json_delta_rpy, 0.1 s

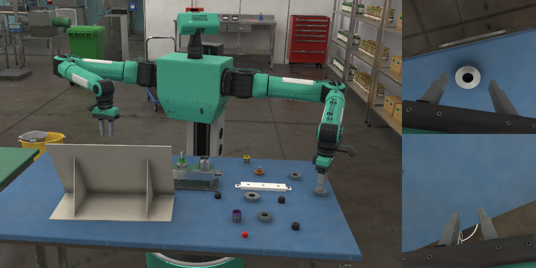R 422 -271 971, 0 1 -100, 0 -100 -1, 33. L 383 669 889, 0 0 -100, 99 -12 1, 72. Base. Camera 1953 747 1634, -88 -33 -34, -36 93 2

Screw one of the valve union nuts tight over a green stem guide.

{"left": {"position": {"x": 0.3, "y": -0.7, "z": 0.0}}}
